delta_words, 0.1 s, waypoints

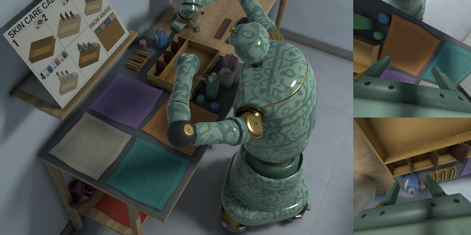R 2 1352 1533, -30 94 16, -50 -1 -86, 68. L 46 1294 1073, 0 100 0, -31 0 -95, 110. Base. Camera 1481, 1 79 61, 100 -1 0

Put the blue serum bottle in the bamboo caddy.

R left 16 up 7 away 15 tipnear 3 cw 9 tipright 3 L right 0 B500500500
